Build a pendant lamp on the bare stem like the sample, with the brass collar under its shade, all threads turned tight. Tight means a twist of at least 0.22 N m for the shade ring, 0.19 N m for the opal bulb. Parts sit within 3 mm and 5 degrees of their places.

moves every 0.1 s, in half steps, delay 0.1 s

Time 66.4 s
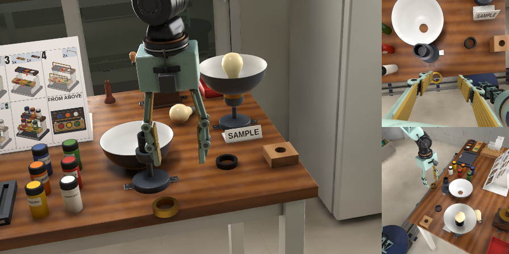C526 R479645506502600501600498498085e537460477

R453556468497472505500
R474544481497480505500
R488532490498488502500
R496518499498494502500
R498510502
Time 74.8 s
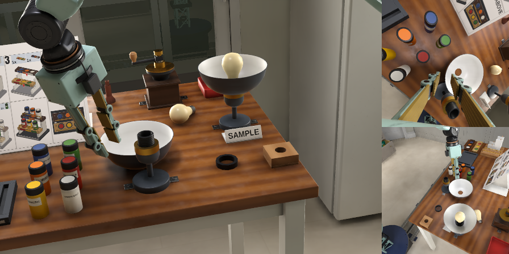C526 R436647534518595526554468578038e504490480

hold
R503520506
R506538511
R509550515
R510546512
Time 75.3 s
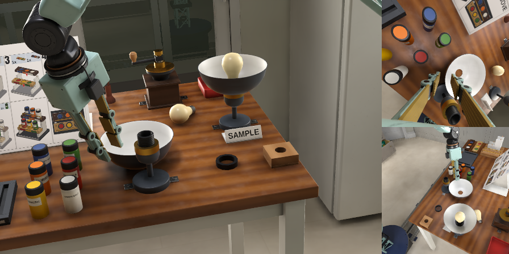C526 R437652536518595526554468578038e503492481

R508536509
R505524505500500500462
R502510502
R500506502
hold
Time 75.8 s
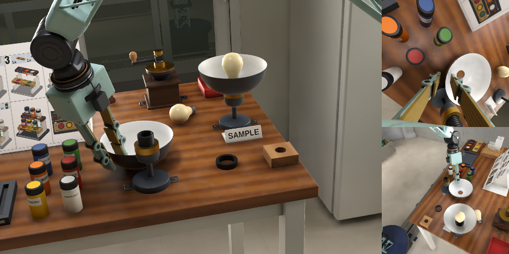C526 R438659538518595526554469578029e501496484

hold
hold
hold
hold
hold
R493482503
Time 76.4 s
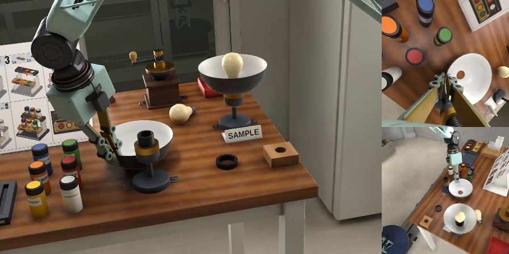C526 R438659538518595525554469578005e501496484

R481462508
R468434514
R461418518
R461406511502502500500
R468404502502506502500
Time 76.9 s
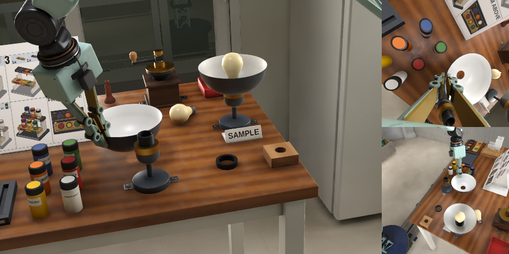C526 R431645541518595524554469578005e502493484

R484408483502514502500
R502412465500522500500
R522424445500528500500
R536440434500532500500
R542458431500534498500
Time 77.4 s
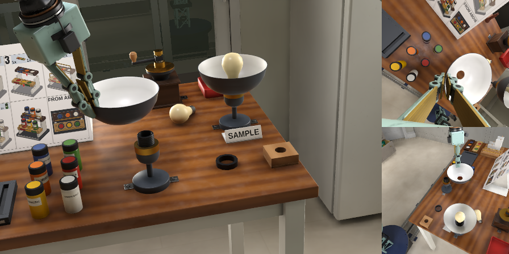C526 R431623533520596521568471567005e509484478

R541472437497534496500
R533498449497534494500
R527514460497532494500
R514524477499522496500
R506522491499512496500
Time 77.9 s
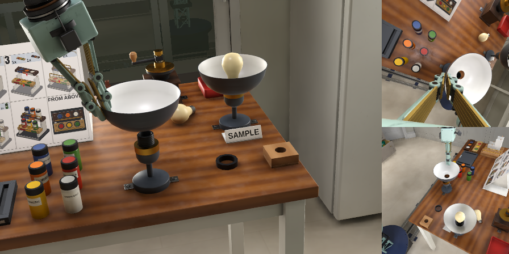C526 R440620519526596513585471544005e514477473

R500512498
R500506500
hold
R500500500502500500500
hold
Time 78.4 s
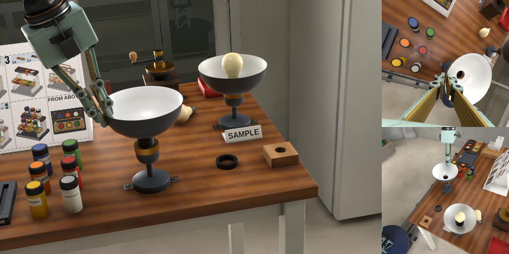C526 R440622518527595512586470542005e512479474

hold
R500506500
R500514500
R498520502
R498520500
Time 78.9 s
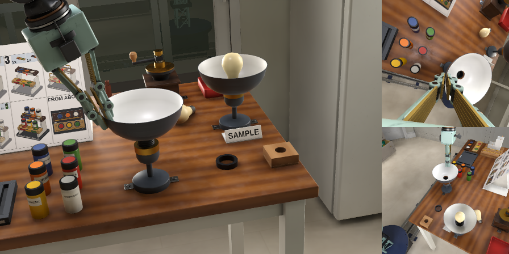C526 R440624518527595512586470541005e511480474

R500524500
R500528500
R500524500
R500516500
hold
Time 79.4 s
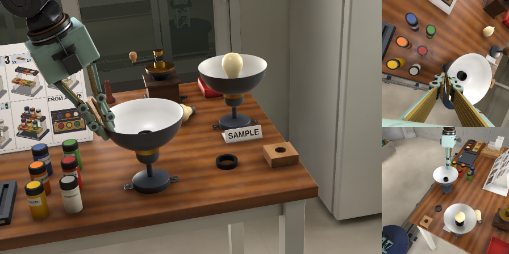C526 R440631518527595512586470541005e509483475

hold
hold
R500500500500500500524
hold
hold
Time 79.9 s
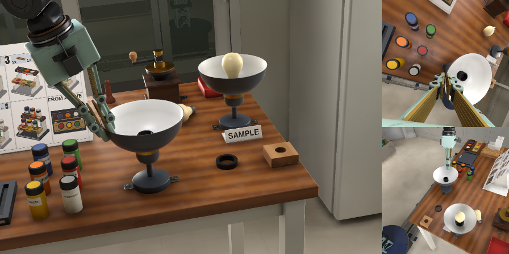C526 R440631518527595512586470541005e508483475

hold
hold
hold
R498490498
R491470496498502502500
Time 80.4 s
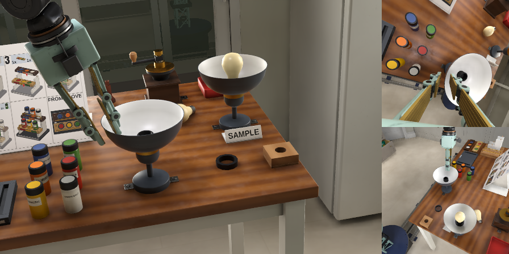C526 R440631518527595512586470541030e508483475

R487442494499502504500
R484416493499502504500
R500408498497502507540
R529414511498504509540
R564436525496504509540
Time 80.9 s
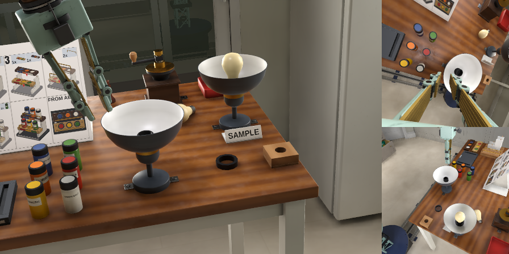C526 R438613517523597511588475540032e515476472

R585466531495504507540
R595492537497504505531
R599502540497504505500
R599504538
R599506540498502502500
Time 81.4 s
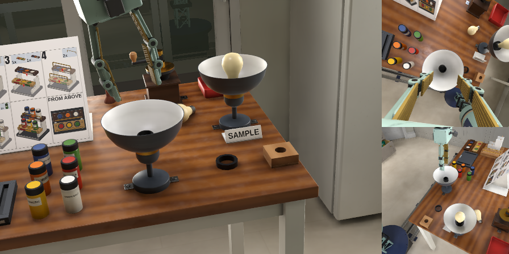C526 R462607527516598508591482538082e535461475

R597508537498502502500
R599506538499504504500
R597506539499504504500
R599510538498502502500
R595520537498502502500
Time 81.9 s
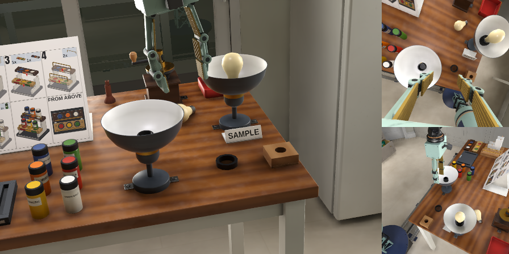C526 R487609537511599505593488536082e553453479

R586538535497504505500
R573560529497504505500
R553582523499504504500
R530596511498504502500
R513600504500502502500
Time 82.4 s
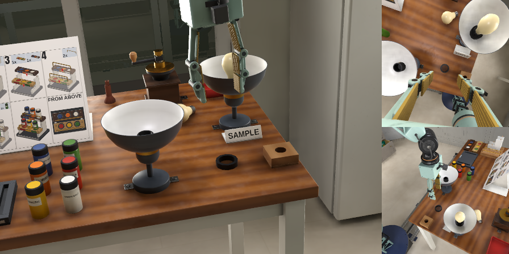C526 R506624544505600502594495533082e561452488

R504602501501502504500
R500600500499502506500
R500590500499502506500
R498576500499502504500
R500554498501502504500
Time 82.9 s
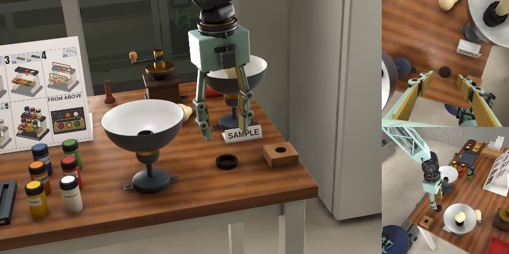C526 R507650545502600500595498532082e551463501

R500536500
R500518500
R500508500
hold
hold
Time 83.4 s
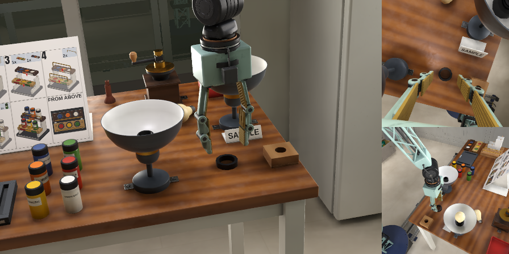C526 R507657545500600500595500531082e547468506

hold
hold
R498518500
R498534500
R498546500
R502542498
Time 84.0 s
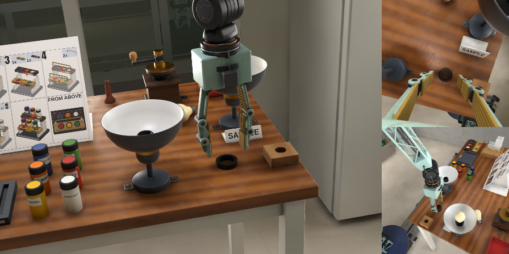C526 R507660545500600500595500531082e545470508

R500532500
R500520500500500502464
R500510500
R500506500500500500500
hold
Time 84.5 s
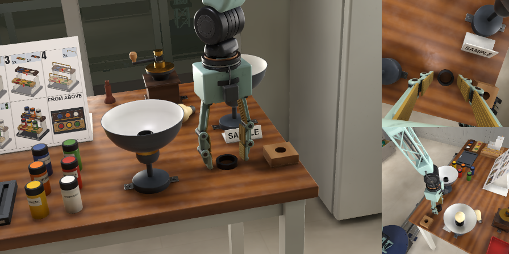C526 R507667545500600500595500531077e541475512

hold
hold
hold
hold
R500478500500496500500
R500452500500494500500
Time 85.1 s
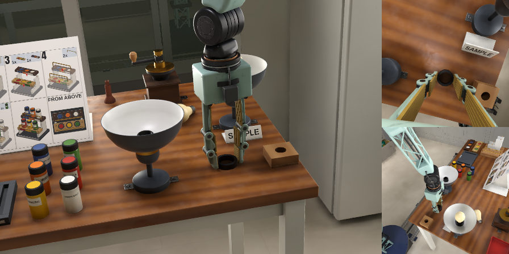C526 R507668545500600500595500531053e541475512

R502420500500490500500
R500404500500488500500
R500392500498486498500
R500392500498486498500
R500394500498486498500
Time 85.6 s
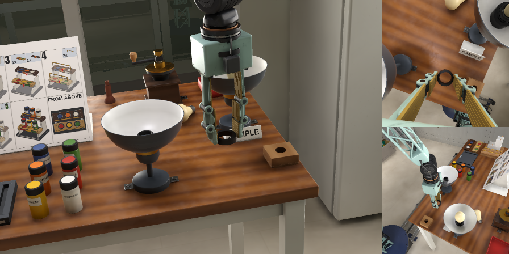C526 R507647545499600501592500540053e552462501

R498394498498488498500
R485396495500486498500
R468404490500482498500
R441428481500480498500
R418456473498482498500
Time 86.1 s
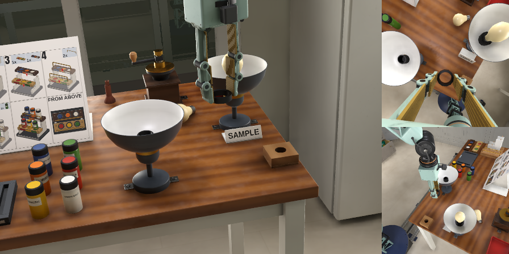C526 R504620543500600501586500552053e564450487

R400490468498484500500
R396510465498484500500
R396522465498484502500
R398528464499486504500
R404538467499486504500
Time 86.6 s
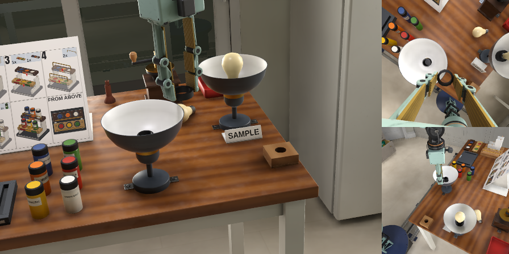C526 R480616535502600500577498564053e552454483

R413546470499486504500
R435556478499486504500
R459556485501488504500
R480544494501492506500
R493530497
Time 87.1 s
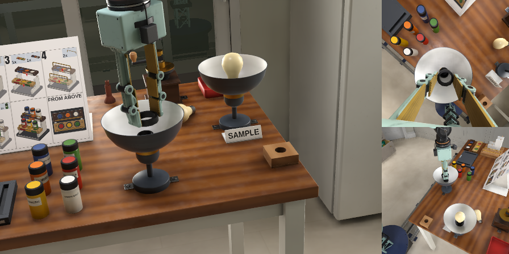C526 R462627528502600500568498573053e536464484

R500516500
hold
hold
hold
R500508500
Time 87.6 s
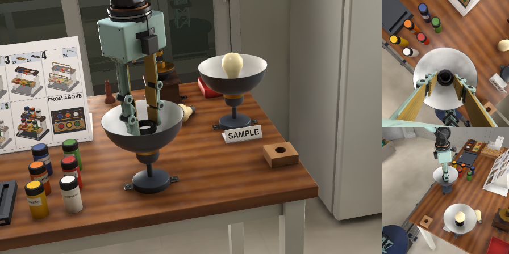C526 R461631528500600500567500574053e534465485

R500514500
R500518500
R500516500500498500500
R500514500
R500512500
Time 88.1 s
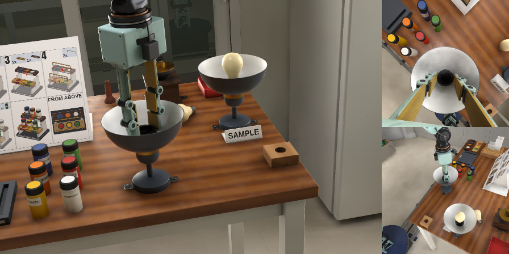C526 R461635528500600500567500575053e533467485

hold
hold
R500508500500534500500
R500508500500568500500
R500508500500584500500
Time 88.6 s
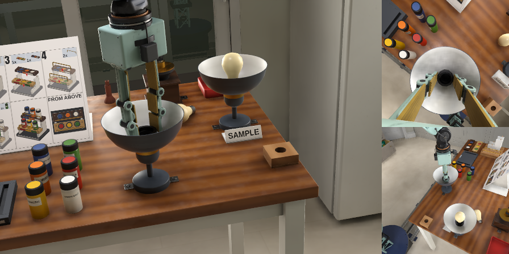C526 R461635528500600500578500563053e532467486

R500508500500582500500
R500508500500582500500
R500508500500582500500
R500508500500584500500
R500508500500584500500
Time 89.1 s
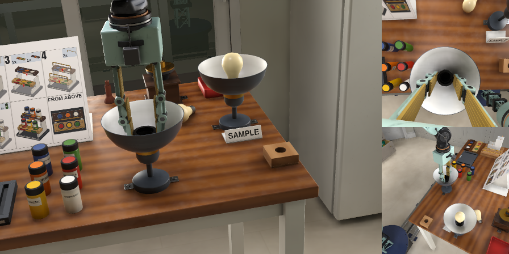C526 R461635528500600500600500493053e532467486

R500508500500584500500
R500506500500584500500
R500506500500582502500
R500506500500582502500
R500506500500584500500
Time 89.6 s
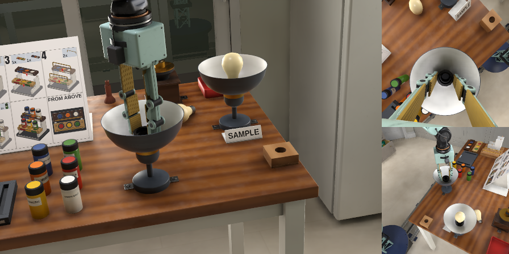C526 R461636528500600500568500426053e532467486

R500506500500584500500
R500506500500584500500
R500506500500582500500
R500506500500582500500
R500506500500584500500
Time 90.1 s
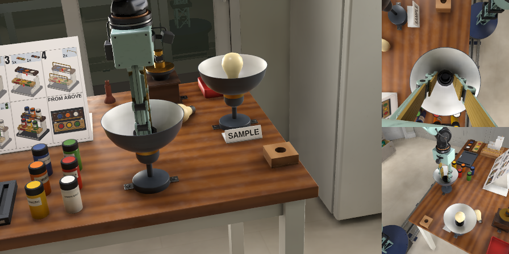C526 R461636528500600500498500400053e532467486

R500506500500584500500
R500506500500582500500
R500506500500582500500
R500506500500584500500
R500506500500584500500
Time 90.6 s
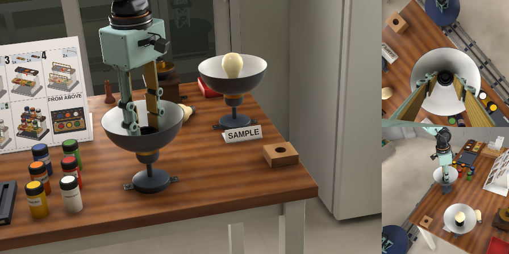C526 R461636528500600500430500428053e532467486

R500506500500584500500
R500506500500582500500
R500506500500582500500
R500506500500582500500
R500504500500584500500
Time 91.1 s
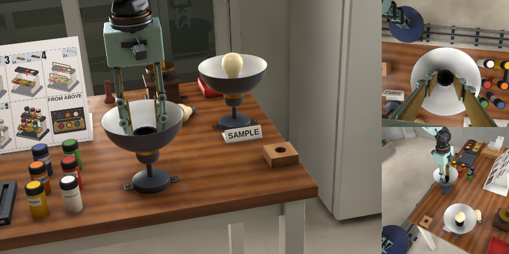C526 R461636528500600500400500496053e532467486

R500504500500584500500
R500504500500584500500
R500504500500582500500
R500504500500582500500
R500504500500582500500
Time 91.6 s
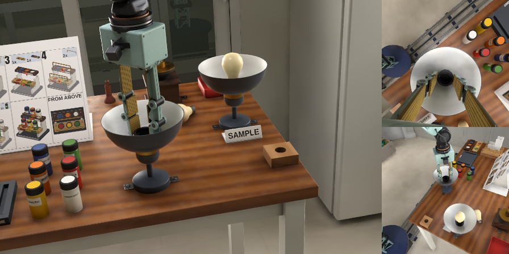C526 R461636528500600500424500565053e532467486

R500504500500584500500
R500504500500584500500
R500504500500584500500
R500504500500582500500
R500504500500578500500
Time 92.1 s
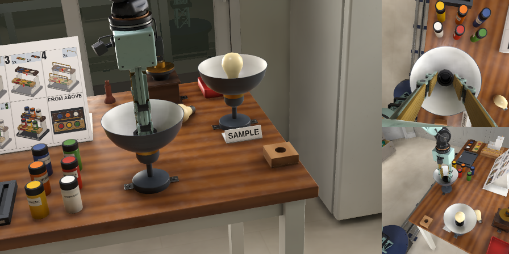C526 R461636528500600500490500600053e532467486

R500504500500566500500
R500504500500550500510
R500504500498528500500
R500504500500512500500
R500504500500504500500
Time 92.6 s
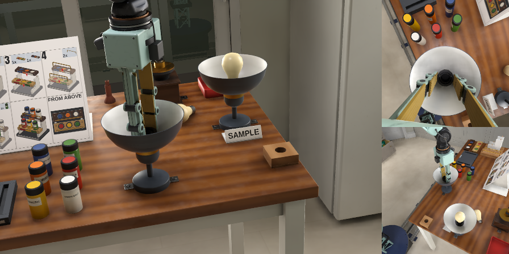C526 R461636528500600500534500594057e532467486

hold
hold
hold
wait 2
R500500500500466500500
R500500500500432500500
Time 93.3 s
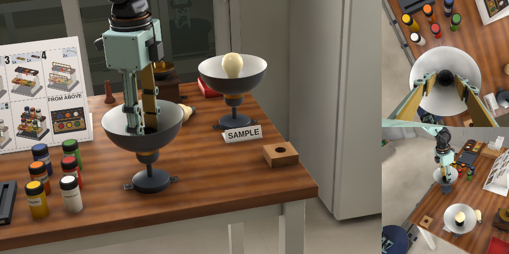C526 R461637528500600500535500594063e532468486

R500500500500416500500
R500500500500416500500
R500500500500418500500
R500500500500418500500
R500500500500416500500
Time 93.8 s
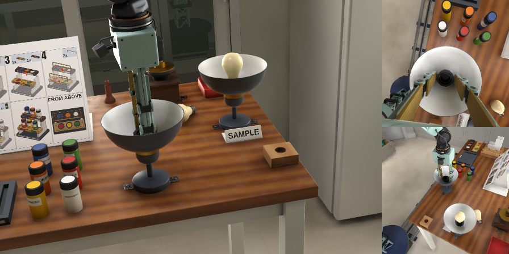C526 R461637528500600500466500594063e532468486

R500500500500416500500
R500500500500418500500
R500500500500418500500
R500500500500416500500
R500500500500416500500
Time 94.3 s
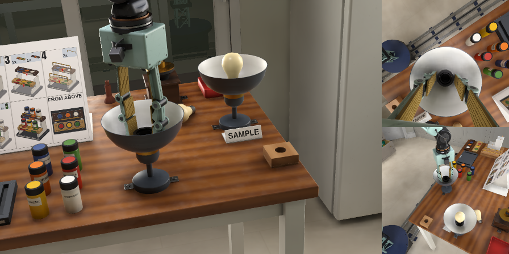C526 R461637528500600500410500545063e532467486

R500500500500418500500
R500500500500418500500
R500500500500418500500
R500500500500418500500
R500500500500416500500
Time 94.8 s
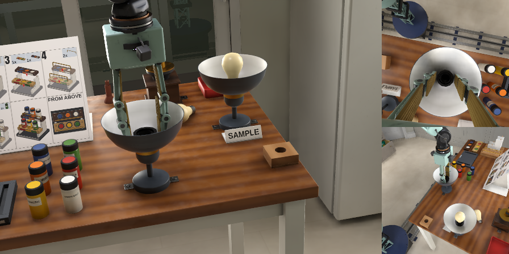C526 R461637528500600500405500470063e532467486

R500500500500416500500
R500500500500418500500
R500500500500418500500
R500500500500418500500
R500500500502418500500
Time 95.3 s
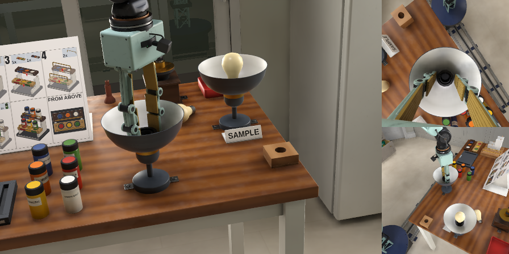C526 R461637528500600500452500412063e532468486

R500500500502418500500
R500500500500416500500
R500500500500416500500
R500500500500416500500
R500500500500418500500
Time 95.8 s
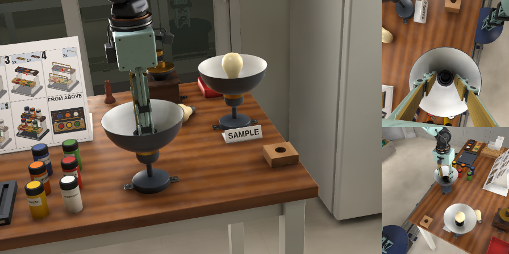C526 R461637528500600500527500404063e532468486

R500500502500418500500
R500500500500418500500
R500500498500418500500
R500500500500416500500
R500500500500416500500
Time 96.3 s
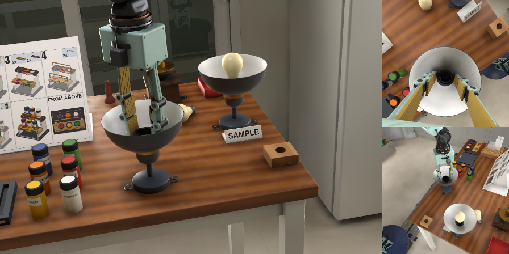C526 R461637528500600500586500449063e532467486

R500500500500418500500
R500500500500418500500
R500500500500416500500
R500500500500418500500
R500500500500426500500
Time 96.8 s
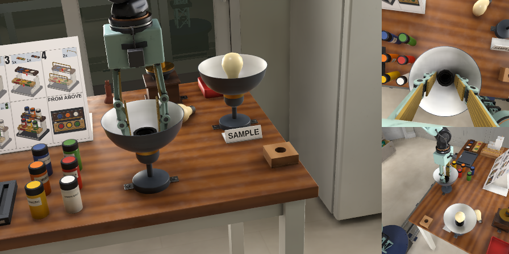C526 R461637528500600500597500523063e532468486

R500500500500440500483
R500500500500460500500
R500500500500482500500
hold
R500500500500500500500
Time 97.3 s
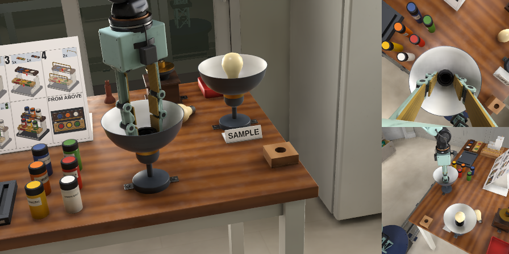C526 R461637528500600500576500565053e532468486

R500500500500500500492
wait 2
R500500500500522500500
R500500500500554500500
R500500500500576500500
R500500500500582500500
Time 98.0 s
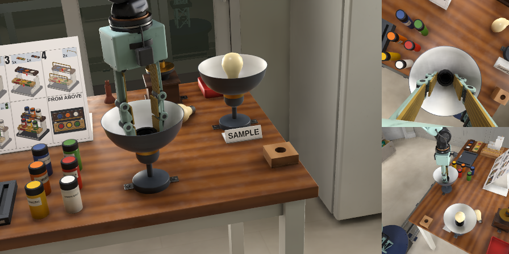C526 R461637528500600500590500543053e532468486

R500500500500584500500
R500500500500584500500
R500500500500582500500
R500500500500582500500
R500500500500584500500
